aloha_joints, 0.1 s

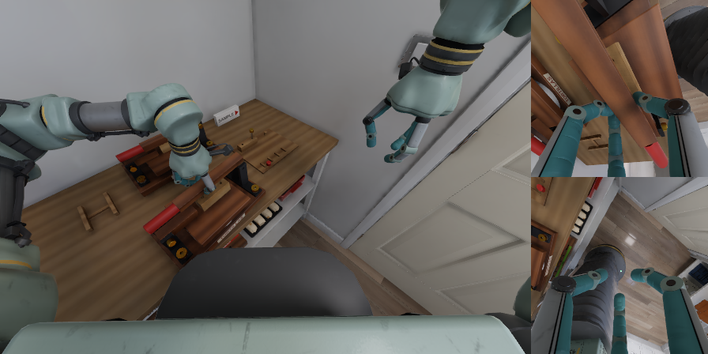R joints 127 53 -99 116 -104 123 -29, 385 -260 309, -1 0 -100, -64 -77 0, 40, tips 0 -28 147, 24 14 147, -24 14 146. L joints 96 40 -89 125 -130 120 -85, 413 183 152, 7 11 -99, -62 -78 -13, 21, tips 0 29 146, 5 -12 141, -5 -12 141. Torso joints 385. Base. Camera 103 -2 555, 64 -1 -77, -1 -100 0
[1.672, 0.706, -1.559, 2.186, -2.265, 2.095, -1.480, 0.15, 0.000, 0.029, 0.146, 0.005, -0.012, 0.141, -0.005, -0.012, 0.141, 2.214, 0.932, -1.727, 2.033, -1.808, 2.143, -0.505, 0.28, 0.000, -0.028, 0.147, 0.024, 0.014, 0.147, -0.024, 0.014, 0.146, 0.385, 0.000, 0.000, 0.000]

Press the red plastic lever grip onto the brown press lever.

[1.670, 0.704, -1.557, 2.191, -2.265, 2.095, -1.474, 0.15, 0.000, -0.011, 0.122, -0.020, 0.011, 0.113, 0.018, 0.010, 0.115, 2.214, 0.932, -1.727, 2.033, -1.808, 2.143, -0.505, 0.28, 0.000, -0.028, 0.147, 0.024, 0.014, 0.147, -0.024, 0.014, 0.146, 0.385, 0.000, 0.000, 0.000]
